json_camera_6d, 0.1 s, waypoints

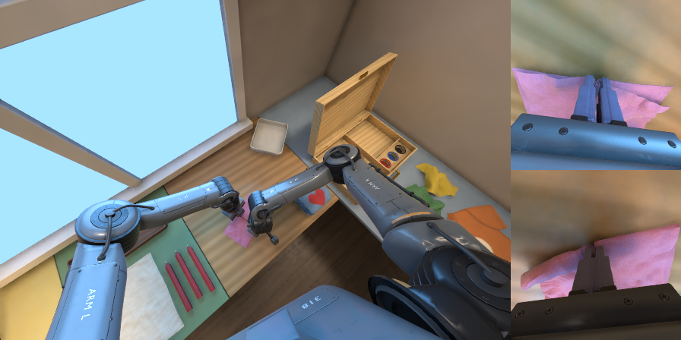R 2 256 791, -9 34 94, -56 76 -33, 3. L -84 204 813, 8 45 89, 57 -75 33, 10. Base. Head -25 67. Camera 845, 0 -40 -92
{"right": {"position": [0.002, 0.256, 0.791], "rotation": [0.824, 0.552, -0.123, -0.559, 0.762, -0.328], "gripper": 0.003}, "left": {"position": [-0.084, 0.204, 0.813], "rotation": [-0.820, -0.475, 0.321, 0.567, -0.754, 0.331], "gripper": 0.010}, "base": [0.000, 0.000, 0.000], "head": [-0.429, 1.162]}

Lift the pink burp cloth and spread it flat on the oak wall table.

{"right": {"position": [0.002, 0.248, 0.776], "rotation": [0.827, 0.547, -0.126, -0.555, 0.763, -0.332], "gripper": 0.000}, "left": {"position": [-0.084, 0.196, 0.796], "rotation": [-0.825, -0.466, 0.318, 0.558, -0.760, 0.333], "gripper": 0.005}, "base": [0.000, 0.000, 0.000], "head": [-0.429, 1.162]}
